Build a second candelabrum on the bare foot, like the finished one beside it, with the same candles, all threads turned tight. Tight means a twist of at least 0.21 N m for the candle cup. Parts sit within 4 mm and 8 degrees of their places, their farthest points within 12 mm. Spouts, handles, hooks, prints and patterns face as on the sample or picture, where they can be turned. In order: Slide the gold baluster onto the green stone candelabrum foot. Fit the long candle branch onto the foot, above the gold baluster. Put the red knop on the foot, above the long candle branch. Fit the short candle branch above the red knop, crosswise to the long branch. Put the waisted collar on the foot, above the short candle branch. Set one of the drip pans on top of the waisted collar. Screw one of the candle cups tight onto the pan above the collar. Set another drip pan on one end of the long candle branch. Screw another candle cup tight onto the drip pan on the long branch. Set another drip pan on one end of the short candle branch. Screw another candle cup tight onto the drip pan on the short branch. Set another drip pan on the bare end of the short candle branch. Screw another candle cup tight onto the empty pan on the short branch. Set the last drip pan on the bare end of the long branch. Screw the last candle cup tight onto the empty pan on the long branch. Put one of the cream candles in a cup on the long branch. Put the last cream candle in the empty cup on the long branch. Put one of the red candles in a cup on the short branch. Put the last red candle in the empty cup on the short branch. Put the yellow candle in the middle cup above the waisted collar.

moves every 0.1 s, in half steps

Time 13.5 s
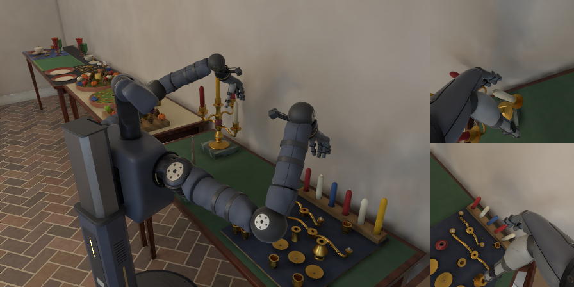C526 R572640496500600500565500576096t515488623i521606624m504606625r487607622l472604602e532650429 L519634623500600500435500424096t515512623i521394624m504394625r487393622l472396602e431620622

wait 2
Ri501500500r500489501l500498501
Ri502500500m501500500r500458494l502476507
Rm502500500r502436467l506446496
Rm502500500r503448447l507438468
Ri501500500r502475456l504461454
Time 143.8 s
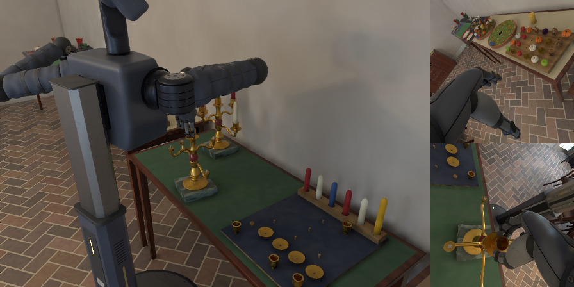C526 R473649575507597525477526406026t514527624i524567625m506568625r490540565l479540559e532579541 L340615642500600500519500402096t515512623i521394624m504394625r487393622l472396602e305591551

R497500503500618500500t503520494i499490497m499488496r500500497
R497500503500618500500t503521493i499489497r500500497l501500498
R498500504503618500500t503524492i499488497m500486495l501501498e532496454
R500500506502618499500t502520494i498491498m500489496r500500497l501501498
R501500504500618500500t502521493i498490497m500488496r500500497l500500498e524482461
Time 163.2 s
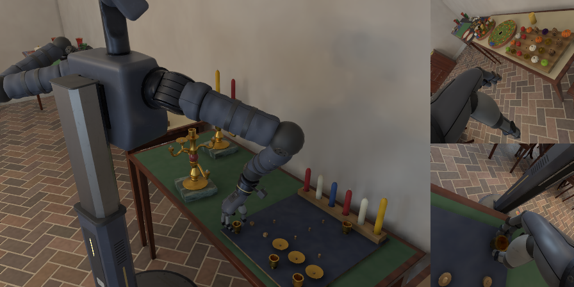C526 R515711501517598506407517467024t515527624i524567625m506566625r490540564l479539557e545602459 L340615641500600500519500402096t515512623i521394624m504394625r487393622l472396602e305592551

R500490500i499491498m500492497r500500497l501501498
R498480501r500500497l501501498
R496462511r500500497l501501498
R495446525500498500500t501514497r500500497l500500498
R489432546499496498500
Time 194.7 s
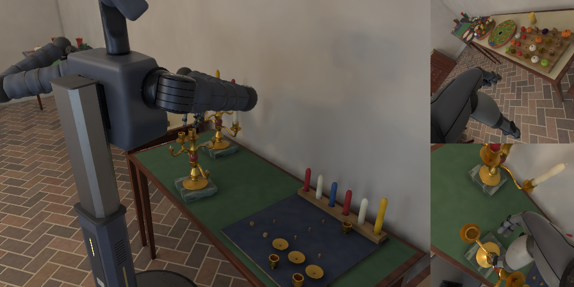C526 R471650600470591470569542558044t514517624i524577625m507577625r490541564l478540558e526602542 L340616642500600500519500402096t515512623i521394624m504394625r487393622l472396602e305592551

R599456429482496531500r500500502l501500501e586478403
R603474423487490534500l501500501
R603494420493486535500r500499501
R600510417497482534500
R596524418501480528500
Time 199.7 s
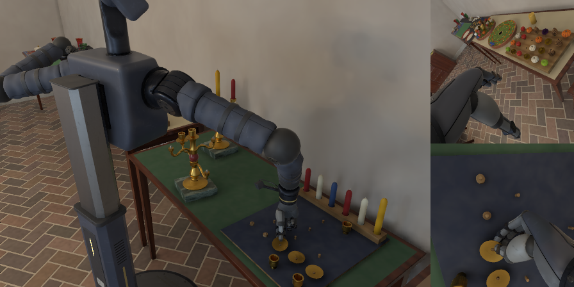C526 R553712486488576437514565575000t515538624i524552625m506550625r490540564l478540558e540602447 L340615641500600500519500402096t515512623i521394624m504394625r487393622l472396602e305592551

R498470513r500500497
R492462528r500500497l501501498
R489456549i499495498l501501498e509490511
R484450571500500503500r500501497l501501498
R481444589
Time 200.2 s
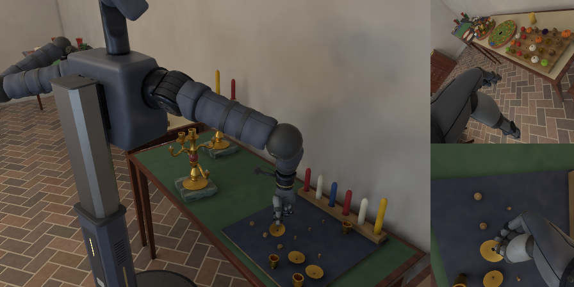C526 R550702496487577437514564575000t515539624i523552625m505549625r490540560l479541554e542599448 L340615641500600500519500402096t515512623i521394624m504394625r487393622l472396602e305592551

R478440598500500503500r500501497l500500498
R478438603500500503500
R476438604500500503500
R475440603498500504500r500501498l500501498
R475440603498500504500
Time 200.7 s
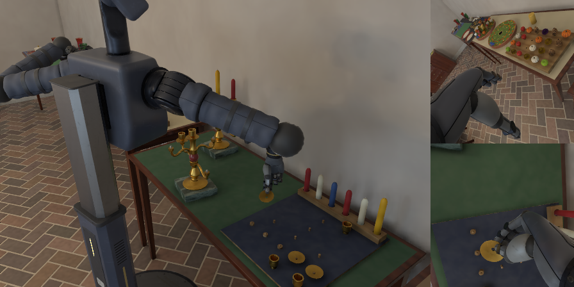C526 R544685524486576437513565575000t515539624i523552625m505549625r490541557l478541552e546604462 L340615641500600500519500402096t515512623i521394624m504394625r487393622l472396602e305592551

R475440603498500504500e518512579
R475438603500500506500t500510496r500502499e517504588
R473438601498500507500
R471438601494500508500
R464436596491502511500
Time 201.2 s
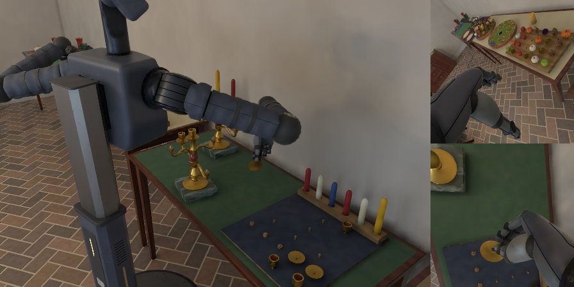C526 R536668551482573435509567573000t515539624i523552625m505549625r490543556l478542551e549606486 L340615641500600500519500402096t515512623i521394624m504394625r487393622l472396602e305592551

R457432592490506513500
R449432585488510510500
R441438582485516507500
R430452581481518503500
R418470580477518498500e467470612
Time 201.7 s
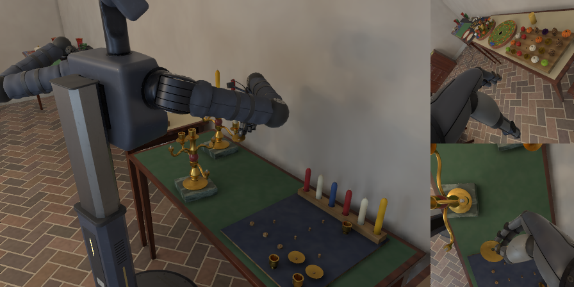C526 R520651574468563429511577563000t515539624i523552625m505549625r490543556l478542551e544605514 L340615641500600500519500402096t515512623i521394624m504394625r487393622l472396602e305592551

R413492574476516497500e458468612
R417508566476512497500e448478602
R429520550479508497500e447492582
R447524537485506497500e451502563
R468524522490504498500
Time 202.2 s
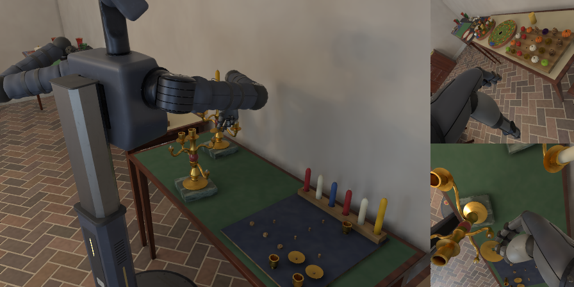C526 R500653590463548421519588544000t515539624i523552625m505549625r490543556l478542551e531600539 L340615642500600500519500402096t515512623i521394624m504394625r487393622l472396602e305592551

R485520507
R496514501500502500500
Rt499510497m500495498
hold
hold
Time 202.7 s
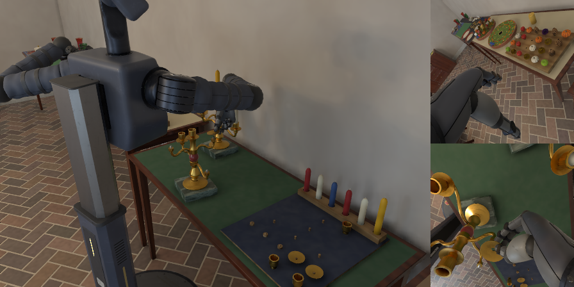C526 R497656591462547420520588542000t514539624i523552625m506549625r490543556l478542551e528601541 L340615641500600500519500402096t515512623i521394624m504394625r487393622l472396602e305592551

R502502499504500505500
R502504499509500511500
R503506497510500515500
R503506497510500515500
R502508499508500512500
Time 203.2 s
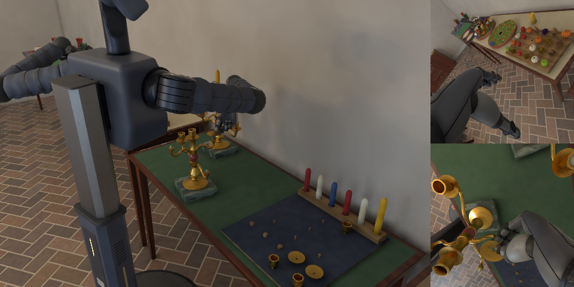C526 R498657590457548424512587548000t514539624i523552625m506550626r490543556l478542551e530604537 L340615641500600500519500402096t515512623i521394624m504394625r487393622l472396602e305592551

R500508500505500506500
R499508498
R499506498501500502500
R500508500
R500510500
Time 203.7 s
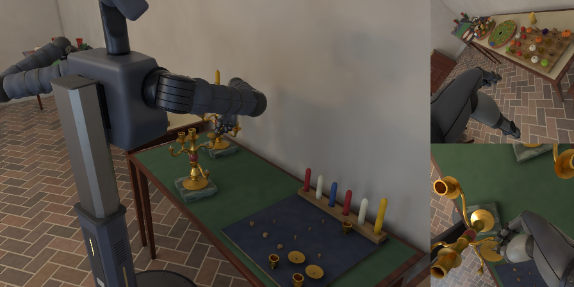C526 R498659591456549425509586550000t514539624i523552625m506550626r490543556l478542551e531606536 L340615641500600500519500402096t515512623i521394624m504394625r487393622l472396602e305592551

R500510500
R500508500
hold
hold
hold
R503500500t500505498i500498499m500497498
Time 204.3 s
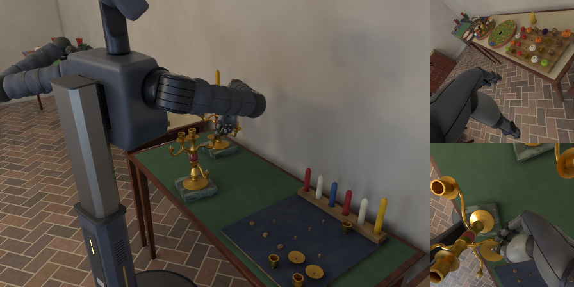C526 R497661591456549425509586550000t514539624i523552625m506550626r490543556l478542551e530606536 L340615641500600500519500402096t515512623i521394624m504394625r487393622l472396602e305592551

Rt500501500i500499500m500499500
R501500502t500498500i500502500m500502500
Rt500497500i500503500m500503500
Rt500497500i500504500m500504500
Rt500493500i500508500m500511500r500499502l500499501
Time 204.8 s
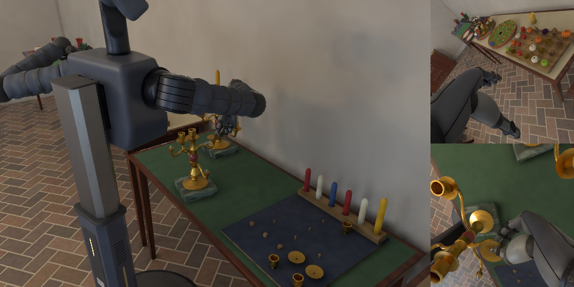C526 R498661591456549425509586550005t514535624i523555625m506553626r490543556l478542551e530606536 L340615641500600500519500402096t515512623i521394624m504394625r487393622l472396602e305592551

Rt500496500r500496504l501497503
Rr500499505l501498505
Rt501500500r500499503
Rr500500506l500500502e507478505
Ri500501500l500501503e509464508
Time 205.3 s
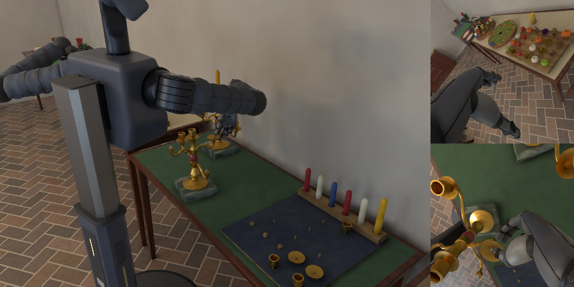C526 R498661591456549425509586550016t515531624i523562625m506562626r490541563l479539556e531605536 L340615641500600500519500402096t515512623i521394624m504394625r487393622l472396602e305592551

Rr500499505l500500503e509460508
Re506464510
Re505464509
Rl500500501
hold
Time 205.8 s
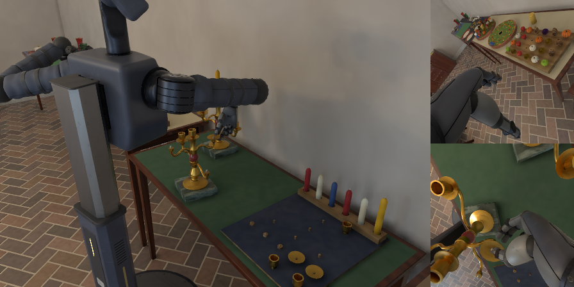C526 R498661591456549425509586550016t515531624i523562625m506562626r490540566l478539559e532596538 L340615641500600500519500402096t515512623i521394624m504394625r487393622l472396602e305592551

hold
R504496507t500498500i501502500m500502499e495492510
R509494513t500489500i501510500m500511499
R515488521500498500500t500482500i500518500m500518500
R522484523502494499500
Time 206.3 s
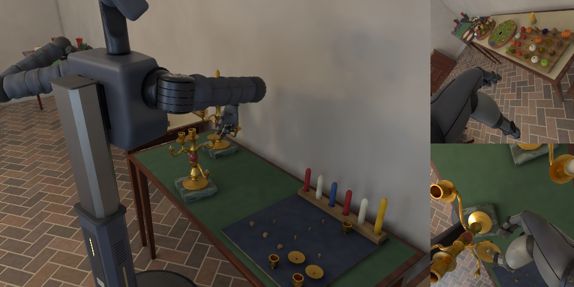C526 R500659594456549424508586550041t515519624i524575625m506575625r490540566l478539559e530594541 L340615641500600500519500402096t515512623i521394624m504394625r487393622l472396602e305592551

R540480510507480496500
R558480488512466495500i500503500
R572482465517452496500
R577486448519444497500e545472451
R571492432520440499500e554474433
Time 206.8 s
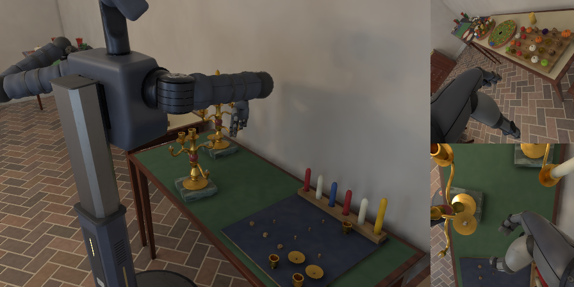C526 R519655587489560421489578561052t515513624i524581625m506580625r490540566l478539559e536589536 L340615641500600500519500402096t515512623i521394624m504394625r487393622l472396602e305592551

R563500420518438500500e555480419
R551510409517436501500
R542518398517436504500
R533526388515436505500
R527530380514438507500
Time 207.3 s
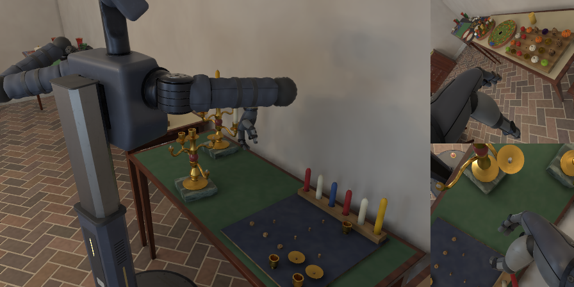C526 R533660561530573438450567555052t515513624i524581625m506580625r490540566l478539559e550586509 L340615641500600500519500402096t515512623i521394624m504394625r487393622l472396602e305592551

R521532377511438509500e523498376
R517532375510438512500e511496375
R513532373509436513500
R512532372507436515500
R512532372504438517500
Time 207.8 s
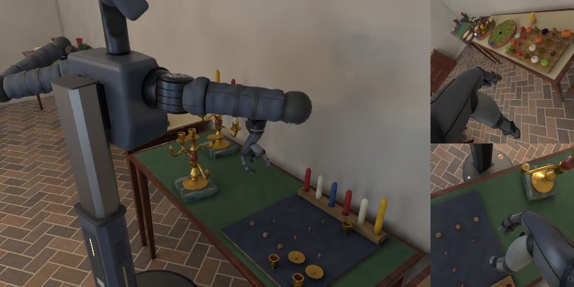C526 R538669528549582470420556521052t515513624i524581625m506580625r490540566l478539559e552586474 L340615641500600500519500402096t515512623i521394624m504394625r487393622l472396602e305592551

R512532372503440519500
R511534375503440519500
R510538376503440519500
R508542377504440520500
R507546379503442521500
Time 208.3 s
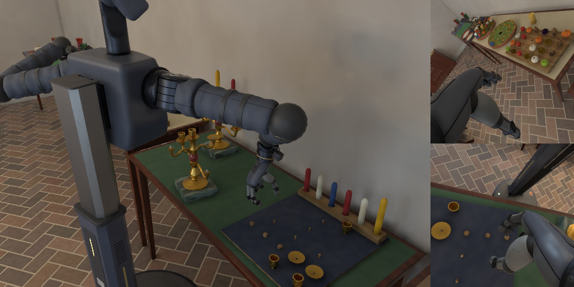C526 R541680495542591499412540474052t515513624i524581625m506580625r490540566l478539559e542584443 L340615641500600500519500402096t515512623i521394624m504394625r487393622l472396602e305592551

R505550380501444523500
R506554384501446523500
R506556390498446523500
R507556397497450521500
R505552417497460518500
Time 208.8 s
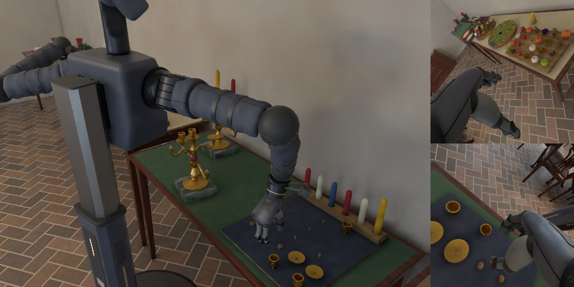C526 R542695466519597513428523435052t515513624i524581625m506580625r490540566l478539559e535581433 L340615641500600500519500402096t515512623i521394624m504394625r487393622l472396602e305592551

R504546436496468514500
R502534462497480508500
R500522482498490504500
R500510494
R500504497
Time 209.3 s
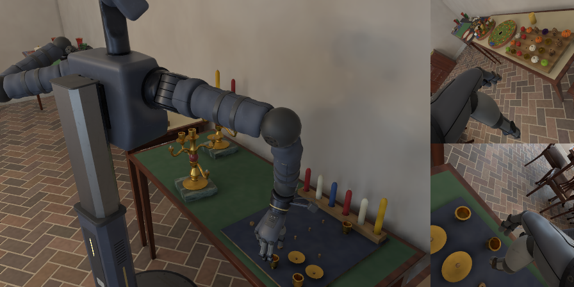C526 R543702459512598513436518426052t515513624i524581625m506580625r490540566l478539559e536583435 L340615641500600500519500402096t515512623i521394624m504394625r487393622l472396602e305592551

hold
hold
R498508501t500505500i500496500m500496500
R498518501t500506500i500495500m500495500
R501526502m500495500
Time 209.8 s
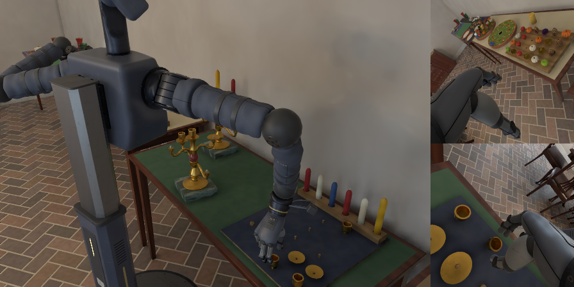C526 R542704459512598513436518426044t515517624i524577625m506576625r490540566l478539559e537584437 L340615641500600500519500402096t515512623i521394624m504394625r487393622l472396602e305592551

R503530500t500504500i500496500m500495500
R501528502t500504500i500496500m500495500
R500522500i500496500m500495500
R500516500t500504500i500496500m500495500
R499510498t500504500i500496500m500495500
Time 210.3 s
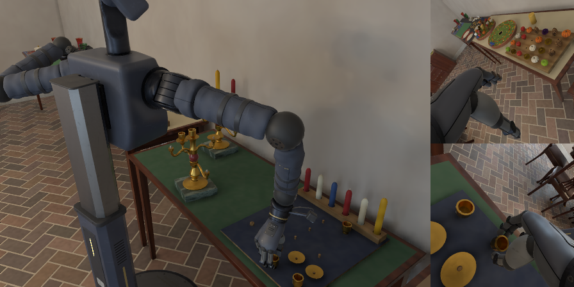C526 R542711459512598513435518426033t515522624i524571625m506569625r490540566l478539559e540588441 L340615641500600500519500402096t515512623i521394624m504394625r487393622l472396602e305592551

Rt500504500i500496500m500495500
Rt500504500i500496500m500495500
Rt500499500i500496500m501500500
Ri500496500m500501500
Ri500496500
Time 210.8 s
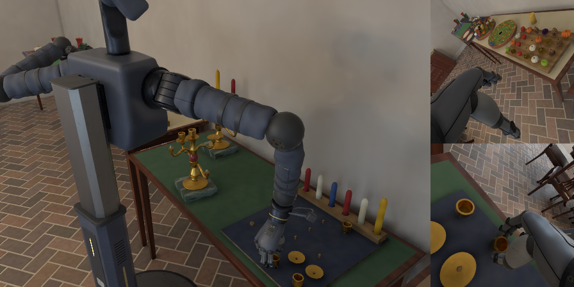C526 R542711459512598513435518426029t515523624i524566625m506567626r490540566l478539559e540589442 L340615641500600500519500402096t515512623i521394624m504394625r487393622l472396602e305592551

Rt500506499i500499500m500497499
R500498500t501511498i500499499m500494498r500500497l501500498
R500490500t501510499m500495499
R500478503500498500500i499497499l501500497
R493466516500496500500t500508498i499495499m500495498r500500497
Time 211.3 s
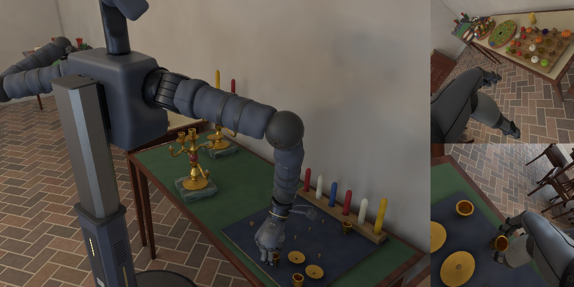C526 R542708459512598513436517425026t516526625i524567625m506566626r491540563l479539557e539587440 L340615641500600500519500402096t515512623i521394624m504394625r487393622l472396602e305592551

R487454534498494501500t500509498m500494498l500500498
R481444558497490500500t500511497i499494498m500493497r500500497l500500498
R474436577497486500500t501512497r500500497l500500498
R468432593497484500500t501514496i499493498m500492497l500501498
R465432601497482497500r500500497l500501498
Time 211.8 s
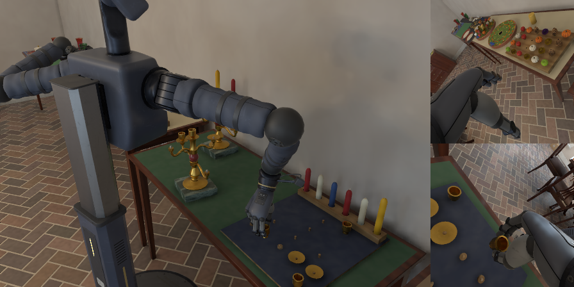C526 R535691478511599512445516418025t515526624i524566625m507565625r491540559l479540553e539585439 L340615641500600500519500402096t515512623i521394624m504394625r487393622l472396602e305592551

R465432604497482497500t501513497r499501498l500501498
R463432605497482500500l500501498e536508561
R463432605497482500500
R463434605497482497500m499492497r500501499l500501499
R462436603499482498500
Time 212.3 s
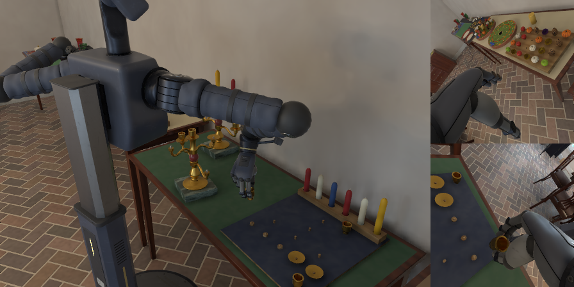C526 R525673506511599512461515409025t515526624i524566625m506565625r490541557l478542551e548587457 L340615641500600500519500402096t515512623i521394624m504394625r487393622l472396602e305592551

R462436603500482500500
R459436603500482500500i499494499r500502499
R459436603501482502500
R462436603503480503500e509484616
R463438605504478505500e502476614
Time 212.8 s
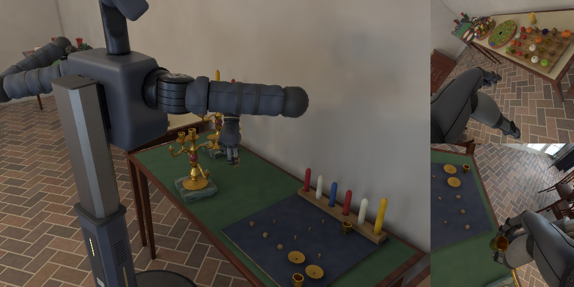C526 R514655534508599514478515404024t515526624i524566625m506565625r490543556l478542551e553587486 L340615641500600500519500402096t515512623i521394624m504394625r487393622l472396602e305592551

R463442608502478506500e494478613
R461448609502478506500e484480614
R460460613502478506500
R458472617503478503500e462476619
R458486617501480502500e452470617
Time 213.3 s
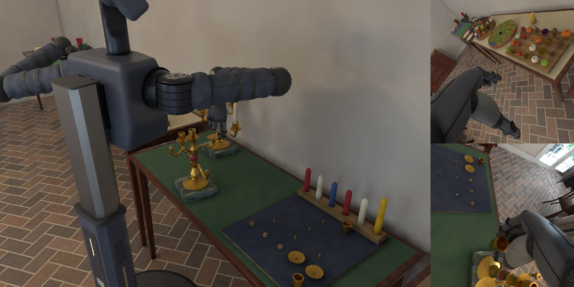C526 R502644565500599516497516401024t515526624i524566625m506565625r490543556l478542551e547581518 L340615641500600500519500402096t515512623i521394624m504394625r487393622l472396602e305592551

R460498610503482500500e446482604
R466512592503486500500e449502582
R474520572503490500500
R485522544502494499500
R494518521
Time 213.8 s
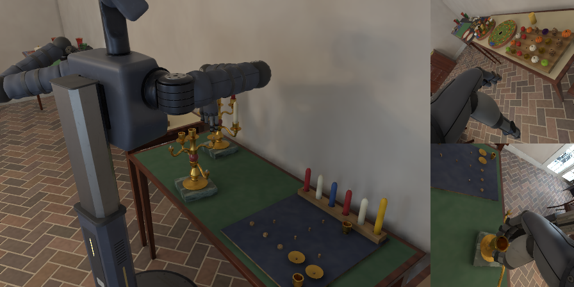C526 R494648585499599516507516402024t515526624i524566625m506565625r490543556l478542551e534581539 L340615642500600500519500402096t515512623i521394624m504394625r487393622l472396602e305592551

R500512506503498500500
hold
hold
hold
R499508498496500501500
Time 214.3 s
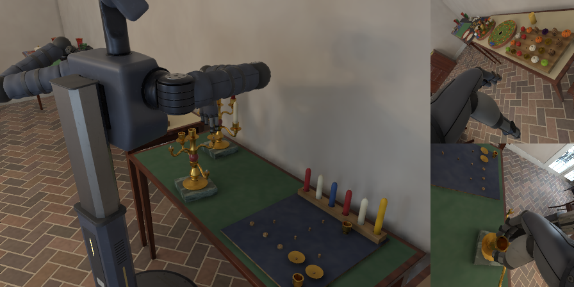C526 R495649585498599517508517402024t515526624i524566625m506565625r490543556l478542551e534582540 L340615641500600500519500402096t515512623i521394624m504394625r487393622l472396602e305592551

R497514497491500502500
R497514497
R500510497
R502508499
R502508499
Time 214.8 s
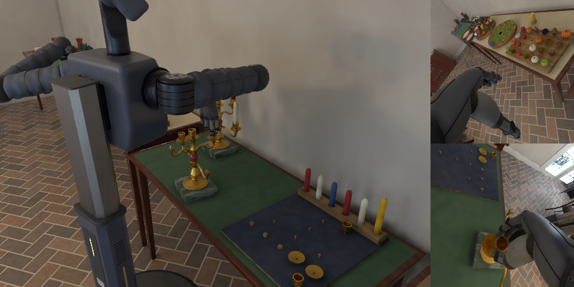C526 R494653584497599513508514401024t515526624i524566625m506565625r490543556l478542551e533584541 L340615641500600500519500402096t515512623i521394624m504394625r487393622l472396602e305592551

R500506500
hold
hold
R498502501500520500500
R498502501500544500500
R498502501500576500500e517506477
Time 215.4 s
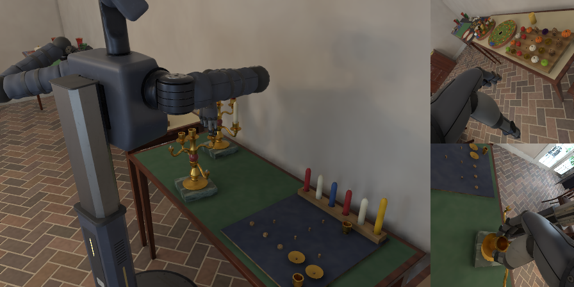C526 R494653584500599513492513401025t515526624i524566625m506565625r490543556l478542551e533586540 L340615641500600500519500402096t515512623i521394624m504394625r487393622l472396602e305592551

R497502503500602500500
R497502503500614500500
R498502504501618502500e539510441
R498502504501618502500
R500502506501618502500
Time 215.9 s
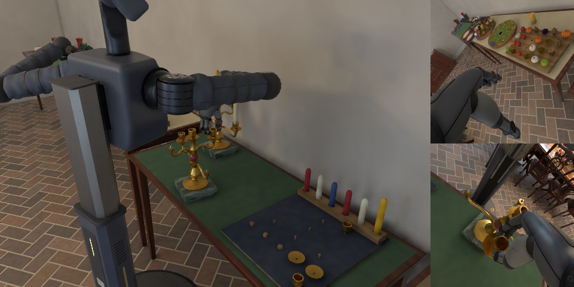C526 R494653585512599507412514454024t515526624i524566625m506565625r490543556l478542551e542588527 L340615641500600500519500402096t515512623i521394624m504394625r487393622l472396602e305592551

R500502506501618502500e534494432
R502502506500616500500
R502502506500606500500
R504502505503596500500
R503502503503590500500e511476470
